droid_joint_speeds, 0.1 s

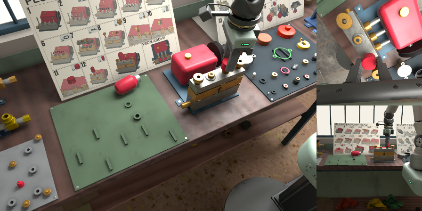R joints 50 12 -19 126 5 43 131, 187 -356 141, 0 -1 -100, -41 -91 0, 30. Torso joints 531. Camera 587 5 621, -28 -53 -80, -89 45 1

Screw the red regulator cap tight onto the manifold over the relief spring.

[-0.20, 0.00, -0.22, 0.02, 0.07, -0.03, 1.22, 0.81, 0.000]
